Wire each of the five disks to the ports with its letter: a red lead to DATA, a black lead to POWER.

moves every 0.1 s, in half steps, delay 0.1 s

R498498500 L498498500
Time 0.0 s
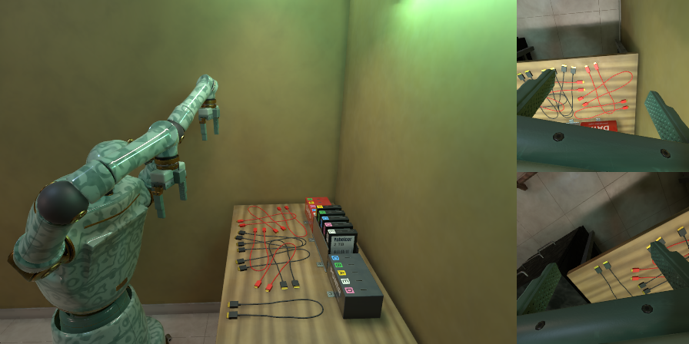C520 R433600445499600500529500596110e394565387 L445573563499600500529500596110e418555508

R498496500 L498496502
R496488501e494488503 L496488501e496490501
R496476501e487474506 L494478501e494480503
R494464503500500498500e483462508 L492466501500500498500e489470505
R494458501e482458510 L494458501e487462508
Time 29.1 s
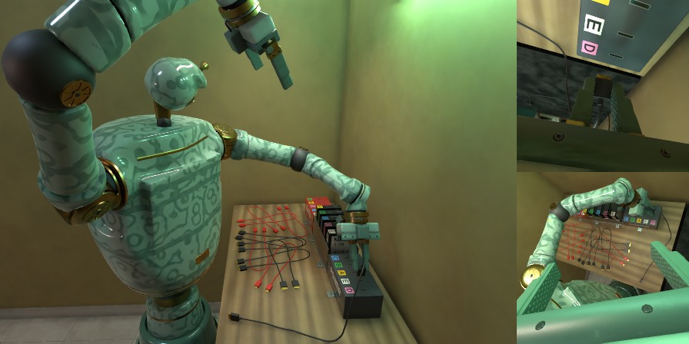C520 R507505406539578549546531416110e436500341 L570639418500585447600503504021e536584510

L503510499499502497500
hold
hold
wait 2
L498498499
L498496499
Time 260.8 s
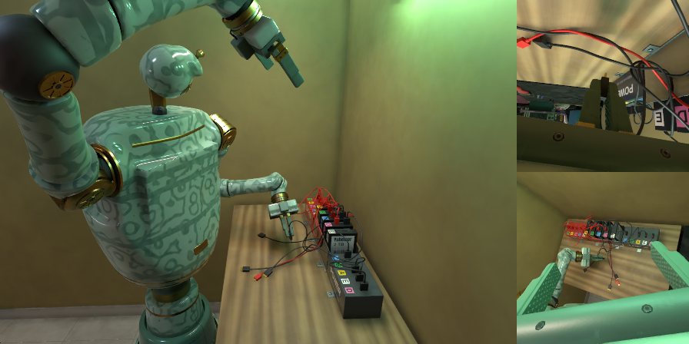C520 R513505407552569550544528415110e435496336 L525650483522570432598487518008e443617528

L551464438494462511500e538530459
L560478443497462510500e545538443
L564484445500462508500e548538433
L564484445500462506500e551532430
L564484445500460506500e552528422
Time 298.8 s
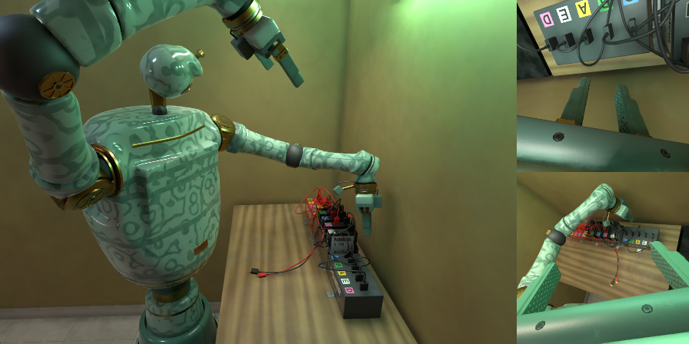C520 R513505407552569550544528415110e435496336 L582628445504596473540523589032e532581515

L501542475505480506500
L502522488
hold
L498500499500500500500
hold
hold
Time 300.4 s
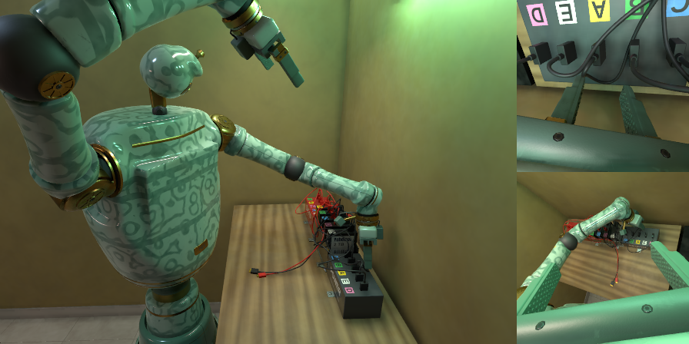C520 R513505407552569550544528415110e435496336 L581648436503597476528522593044e531589503

L498500499500500500460
L498500499500500500471
L499500502
hold
hold
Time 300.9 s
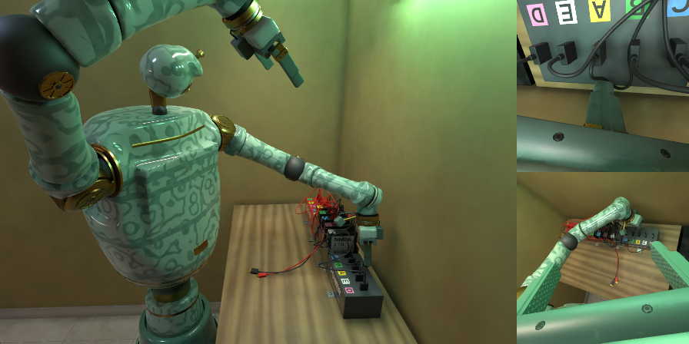C520 R513505407552569550544528415110e435496336 L581648436503597476528523593000e531589503

hold
L499500502500500500540
L501500504500500500540
L501500504500500500540
L499500502500500500537
hold
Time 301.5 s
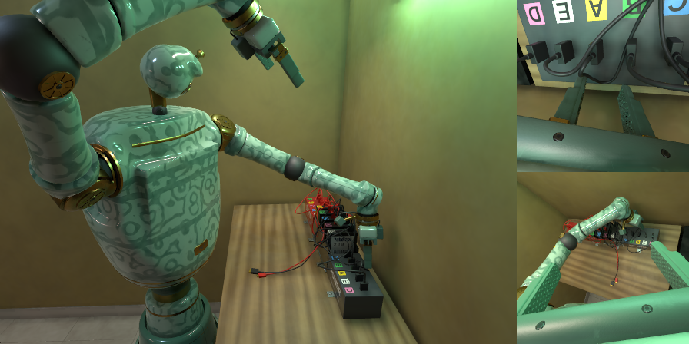C520 R513505407552569550544528415110e435496336 L581648437503597476528523593055e531589503

hold
hold
L500500500503500499486
L497504503508502500500
L494508505516502503500
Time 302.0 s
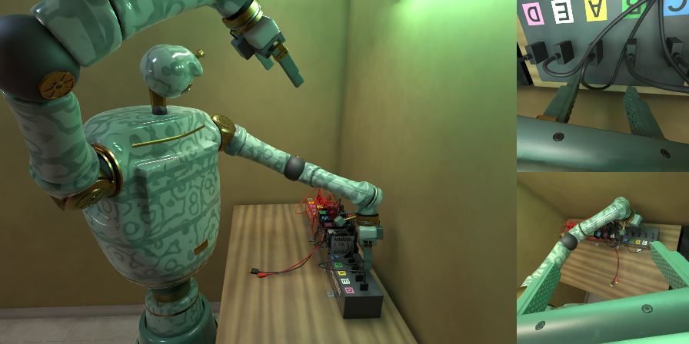C520 R513505407552569550544528415110e435496336 L581649437503597476528522593054e531589503

L492508504520500502500
L492508504522500503500
L492510504522502503500
L494508505522502503500
L495508503515500500500
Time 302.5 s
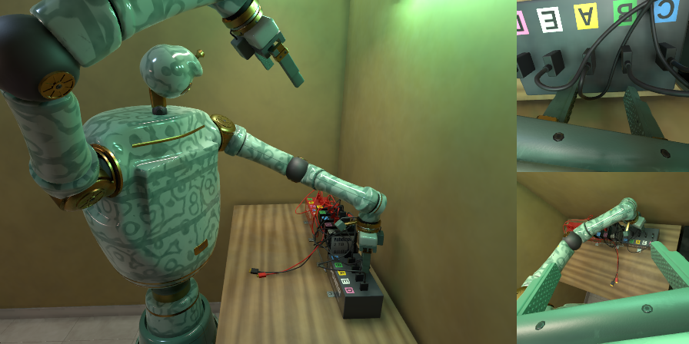C520 R513505407552569550544528415110e435496336 L579651438500600495529505596054e532588496

L497508501506500500500
L497510501
L499508502
hold
hold
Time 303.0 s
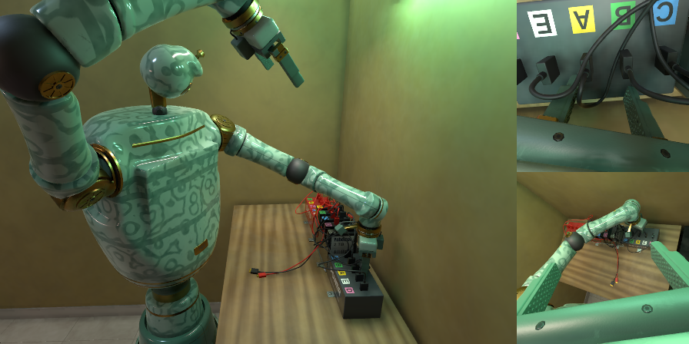C520 R513505407552569550544528415110e435496336 L579654438500600500529500596054e532588493

hold
L498500499
L498502499500500500460
L500500500500500500460
L500500500500500500461
hold
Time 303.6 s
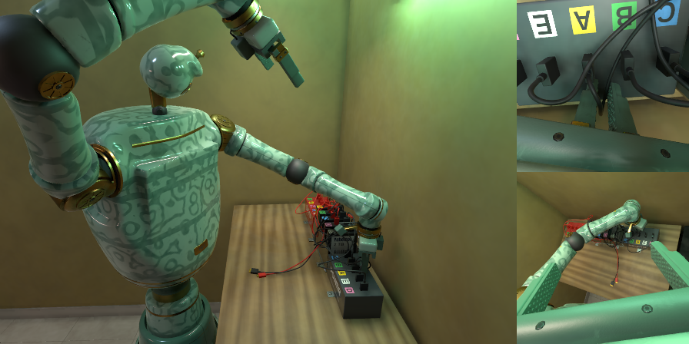C520 R513505407552569550544528415110e435496336 L579654438500600500529500596004e532589492

hold
hold
L501498498
L500498494
L501498490
L502498488
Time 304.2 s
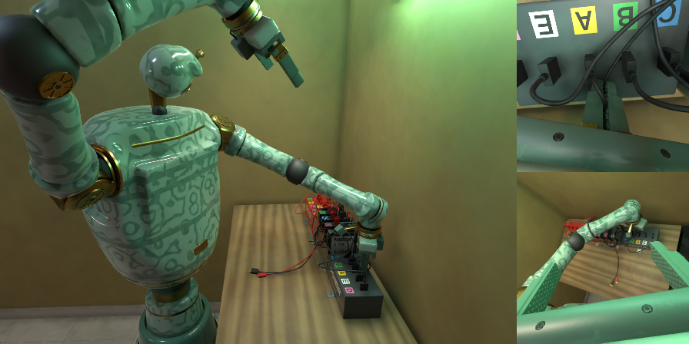C520 R513505407552569550544528415110e435496336 L579654438500600500529500596003e532589492

L502498486
L502498486
L500498485
L499498489
L500498492
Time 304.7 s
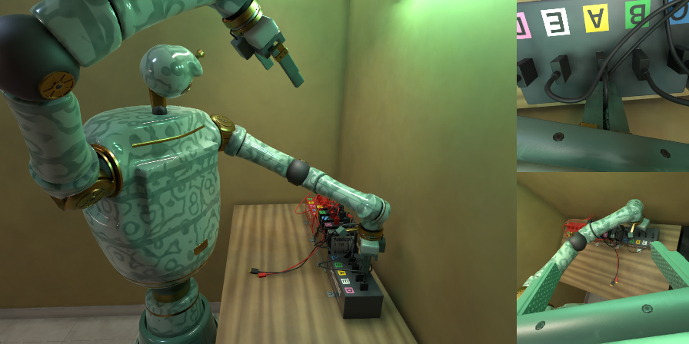C520 R513505408552569550544528415110e435496336 L579654435500600500529500596003e532588489

hold
hold
hold
L499492504
L500484508
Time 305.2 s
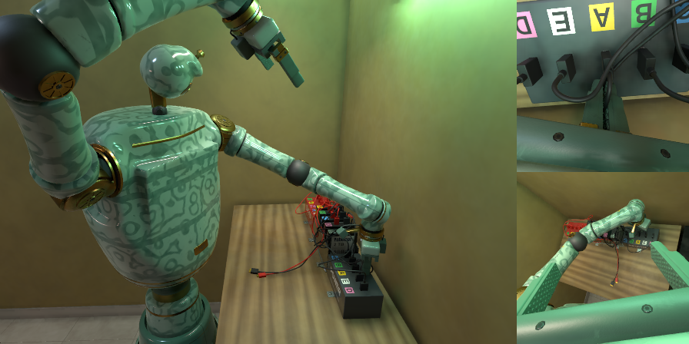C520 R513505407552569550544528415110e435496336 L579654434500600500529500596003e532588488

L498480512
L498482512500500500535
L500488508
hold
hold
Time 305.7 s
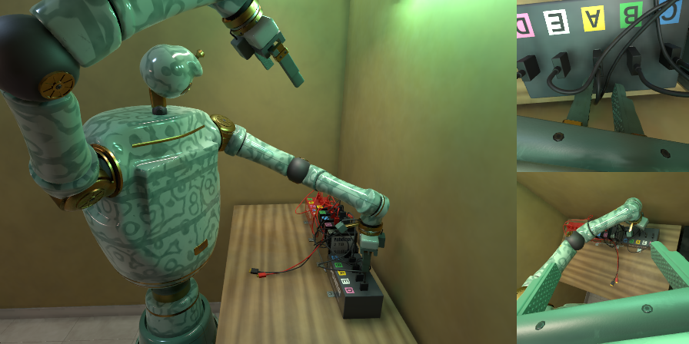C520 R513505407552569550544528415110e435496336 L579650436500600500529500596038e533587491

L500496500
L499480502
L499462502
L499444502
L496434505500498500500
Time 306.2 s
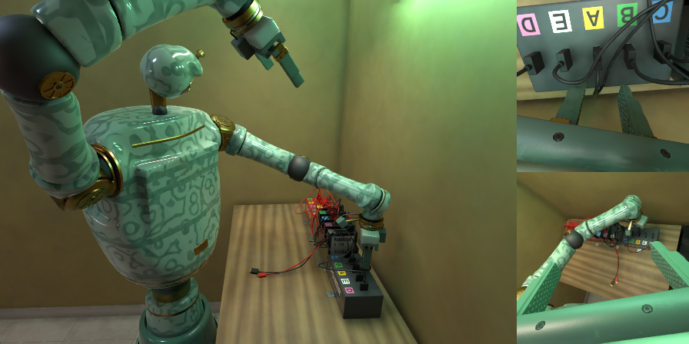C520 R513505407552569550544528415110e435496336 L579646436500600500529500596038e534586492

L484438512500488500500
L468452521500480500462
L458476527500472500500
L455498530499468502500
L463526530499470502500
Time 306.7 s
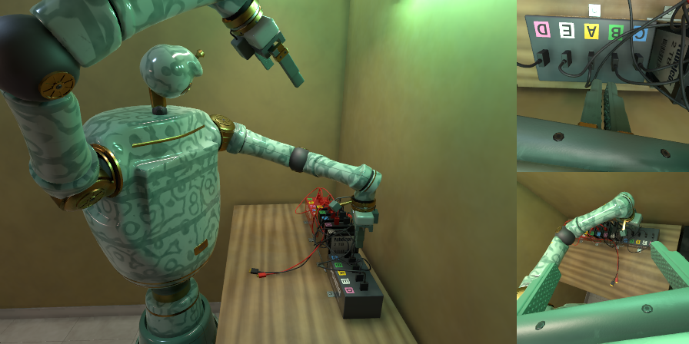C520 R513505407552569550544528415110e435496336 L574633440501600500517500599005e535581501

L473548527499474502500
L486550517500484500500
L494540506500494500500
L497522501
hold
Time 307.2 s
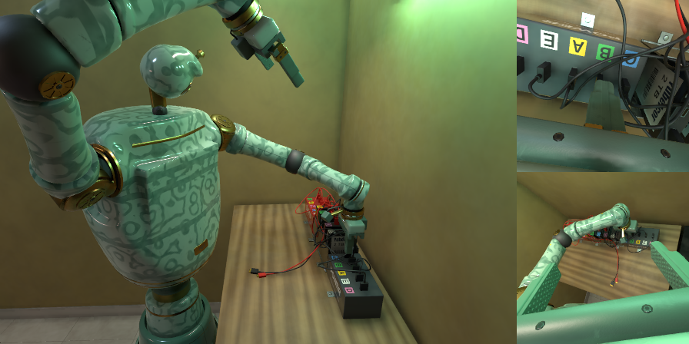C520 R513505407552569550544528415110e435496336 L568643445500600500498500600000e532584508

hold
hold
L489496494500504500537
L481496486500508500500
L479500474500508500500
L484506470
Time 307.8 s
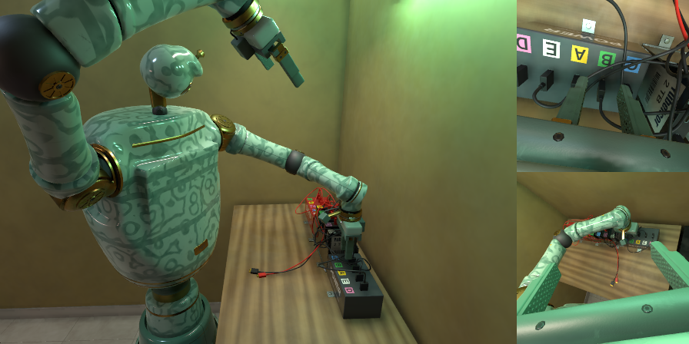C520 R513505407552569550544528415110e435496336 L565643443500600500502500600037e532585508

L496512478
L509516492
L516512501
L516506501
L511504499
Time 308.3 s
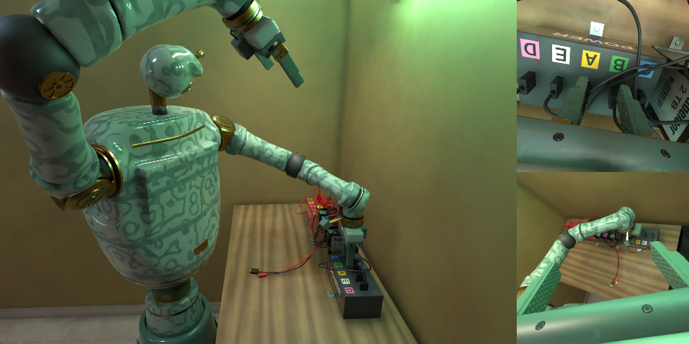C520 R513505408552569550544528415110e435496336 L566646440500600500503500600037e532587504

L502508501
L497510501
L497512501
L499516502
L499518502
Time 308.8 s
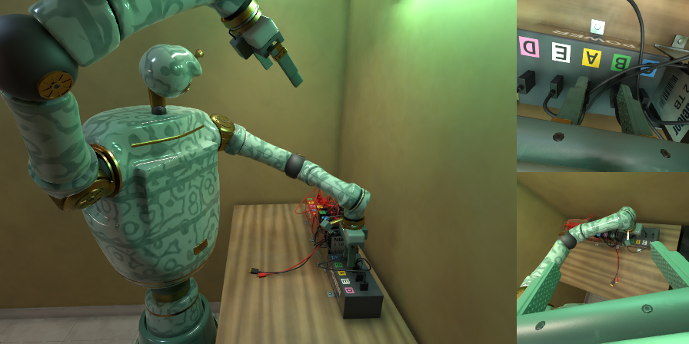C520 R512505408552569550544528415110e435496336 L567647440500600500503500600037e532587503

hold
L503516503
L503516503
hold
hold
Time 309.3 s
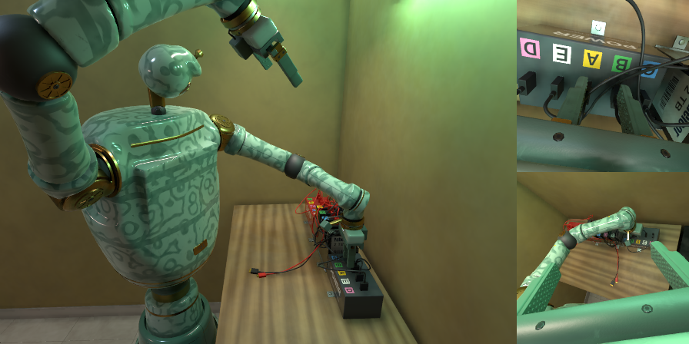C520 R512505407552569550544528415110e435496336 L566648439501600499503501600037e532587503

L503504505
L501490504
L492474504e502494507
L476460503501500503500
L443458507502502513500
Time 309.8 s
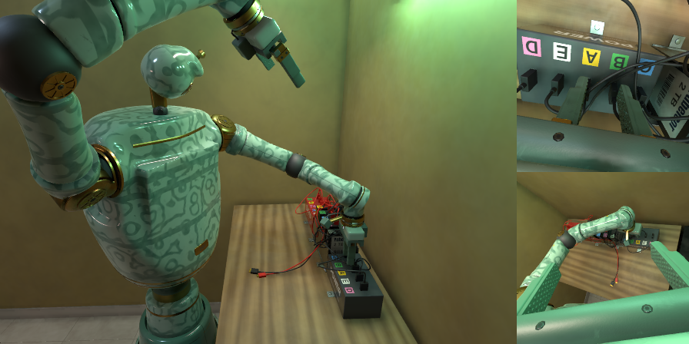C520 R513505407552569550544528415110e435496336 L566644440500600500503500600037e532587504

L416462513502504521500
L401474521504506528500
L396486524504506533500
L393500527505506537500
L394510530505506537500
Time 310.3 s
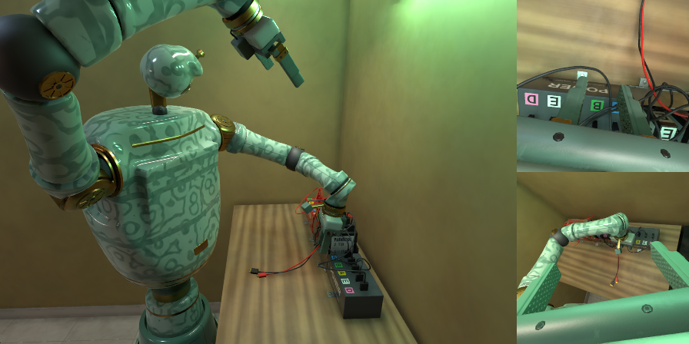C520 R513505407552569550544528415110e435496336 L543637444479598502507499600037e532582511

L399522535503506537500e483516528
L403532536504506535500e477524526
L404536539504506535500e476526524
L406536538504506535519e476524524
L408538538504506533500e476526522
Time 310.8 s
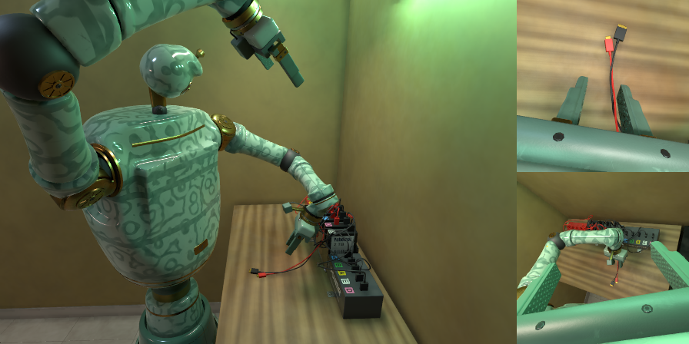C520 R513505407552569550544528415110e435496336 L518644453450587508513499599037e528586518

L411540537504506533500e474530517
L418550533503506530500
L430558528503504524500
L447556521503504518500
L466544514501502511500
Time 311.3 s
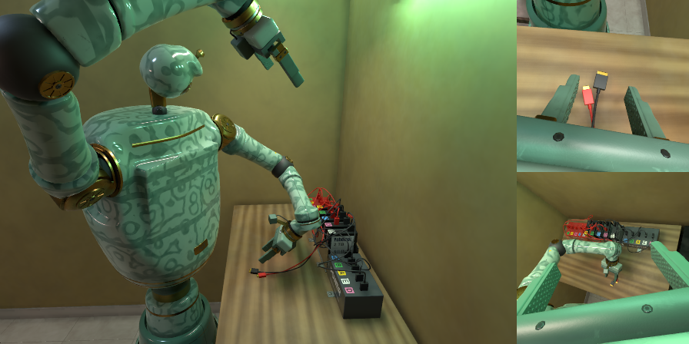C520 R513505407552569550544528415110e435496336 L498655461432572512518500598056e520594522

L485524508
L495508503499500502500
L500500500
hold
hold
hold
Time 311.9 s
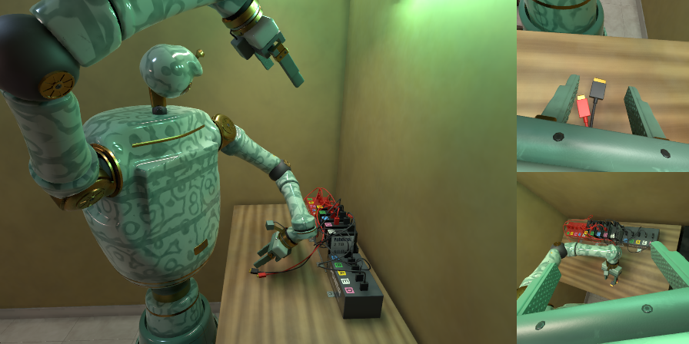C520 R513505407552569550544528415110e435496336 L494662463428568513519500598056e518598522

L491512501501502498476
L482524503
L478532504500504500500
L480534502500504500500
L485532502
